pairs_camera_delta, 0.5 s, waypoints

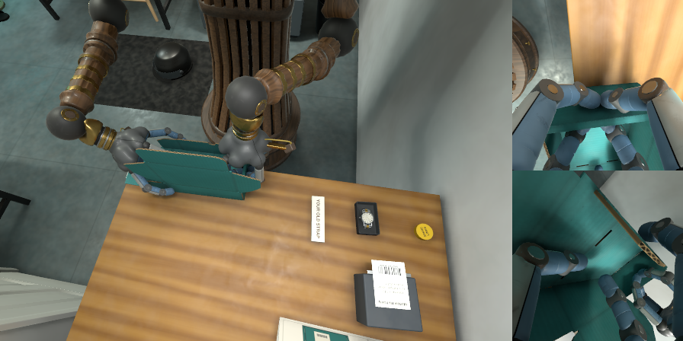R -242 -14 768, 76 36 54, 63 -20 -75, 26, tips 0 -31 176, 82 -1 180, 0 15 179, -79 1 178. L -32 1 740, -4 51 86, 58 71 -39, 14, tips 0 18 172, 13 5 169, -1 -16 167, -12 -4 169. Base. Camera 1531, -4 -39 -92

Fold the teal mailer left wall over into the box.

R: position x=+3 y=+3 z=+7 rotation rx=+0.1 ry=+0.9 rz=+0.0 grip=+26 thumb thumb_x=+0 thumb_y=-25 thumb_z=+8 index index_x=-6 index_y=+2 index_z=+0 middle middle_x=+0 middle_y=+1 middle_z=+0 ring ring_x=+6 ring_y=+1 ring_z=+0 | L: position x=+0 y=+1 z=+9 rotation rx=+0.6 ry=-0.2 rz=+0.5 grip=-13 thumb thumb_x=+0 thumb_y=-9 thumb_z=-5 index index_x=-10 index_y=-5 index_z=-7 middle middle_x=+1 middle_y=+3 middle_z=-2 ring ring_x=+10 ring_y=+4 ring_z=-6 | base forward=+0 left=+0 turn_left=+0.1
